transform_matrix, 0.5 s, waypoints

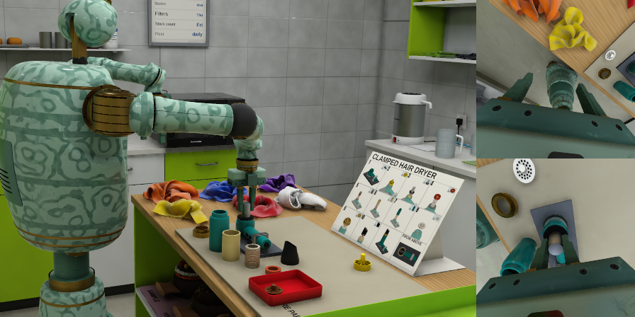R 518 -97 118, -1 -1 -100, 99 -16 0, 26. L 376 270 286, 0 0 -100, 26 -96 0, 86. Base. Camera -486 -1582 647, 54 82 -21, 84 -54 3
right matrix: 0.163 0.987 -0.005 0.518 0.987 -0.163 -0.010 -0.097 -0.011 -0.004 -1.000 0.118; gripper: 0.026
left matrix: 0.965 0.264 -0.004 0.376 0.264 -0.965 -0.001 0.270 -0.004 0.000 -1.000 0.286; gripper: 0.086
base: 0.000 0.000 0.000

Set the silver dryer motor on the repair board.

right matrix: 0.163 0.987 -0.003 0.519 0.987 -0.163 -0.009 -0.160 -0.009 -0.001 -1.000 0.181; gripper: 0.018
left matrix: 0.965 0.264 -0.004 0.376 0.264 -0.965 0.000 0.270 -0.004 -0.001 -1.000 0.286
